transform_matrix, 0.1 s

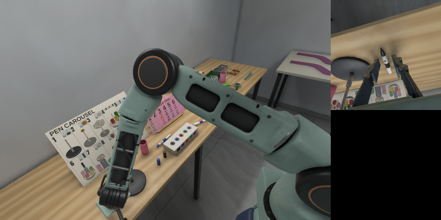R 591 25 791, 42 -18 -89, 38 92 -1, 38. Base. Camera 230 242 1491, 31 -74 -60, -94 -32 -8
matrix: -0.823 0.385 0.417 0.591 0.340 0.923 -0.181 0.025 -0.455 -0.008 -0.890 0.791; gripper: 0.038
base: 0.000 0.000 0.000

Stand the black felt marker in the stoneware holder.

matrix: -0.823 0.384 0.420 0.593 0.339 0.923 -0.180 0.024 -0.457 -0.006 -0.890 0.784
